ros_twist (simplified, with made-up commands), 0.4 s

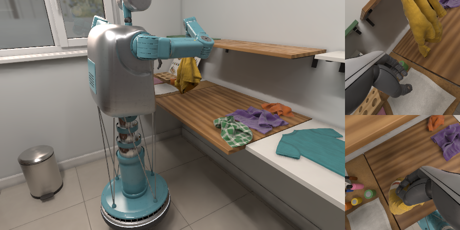R 513 120 1098, 1 76 -65, 46 -59 -67, 0, tips 25 52 118, 23 59 124, 5 36 97. L 370 369 984, 2 -5 -100, -94 33 -3, 23, tips 15 -28 124, 21 -67 126, 4 -66 125. Base. Camera -313 -1118 1328, 44 80 -41, 87 -49 -2

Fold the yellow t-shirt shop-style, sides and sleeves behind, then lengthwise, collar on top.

right_twist: {linear: {x: 0.014, y: -0.008, z: -0.086}, angular: {x: -0.01, y: 0.05, z: -0.07}}
right_gripper: {position: 0.000}
right_thumb: {thumb_x: 0.000, thumb_y: 0.000, thumb_z: 0.000}
right_index: {index_x: 0.000, index_y: 0.000, index_z: 0.000}
right_middle: {middle_x: 0.000, middle_y: 0.000, middle_z: 0.000}
left_twist: {linear: {x: 0.000, y: 0.000, z: 0.000}, angular: {x: 0.00, y: 0.00, z: 0.00}}
left_gripper: {position: 0.023}
left_thumb: {thumb_x: 0.000, thumb_y: 0.000, thumb_z: 0.000}
left_index: {index_x: 0.000, index_y: 0.000, index_z: 0.000}
left_middle: {middle_x: 0.000, middle_y: 0.000, middle_z: 0.000}
cmd_vel: {linear: {x: 0.000, y: 0.000}, angular: {z: 0.000}}
